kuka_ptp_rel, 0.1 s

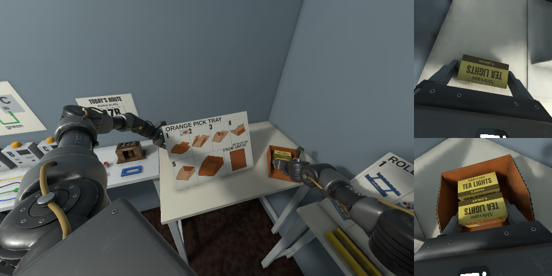R joints 75 -4 -100 43 -22 -22 -77, 788 56 28, 73 31 -62, 39 -92 0, 81. L joints 84 76 -119 65 -20 36 -115, 533 642 22, 54 -37 -75, -56 -83 0, 106. Torso joints 747. Base. Head 38 38. Camera 120 53 606, 63 48 -61, 61 -79 0

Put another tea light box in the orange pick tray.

R: PTP_REL {A1 -0.05, A2 -0.14, A3 -0.01, A4 -0.38, A5 0.03, A6 0.23, A7 -0.08}
R: GRIP(71.7)
L: PTP_REL {A1 -0.07, A2 -0.12, A3 0.00, A4 -0.15, A5 0.04, A6 0.06, A7 0.05}
